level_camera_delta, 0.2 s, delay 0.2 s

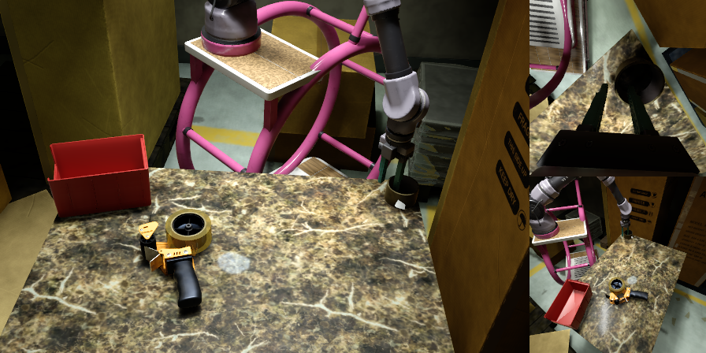R 359 973 1168, 0 100 -1, 68 -1 -73, 36. Camera 1015, 2 64 77, 100 -3 0

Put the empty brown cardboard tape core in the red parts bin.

R500500500500500500464
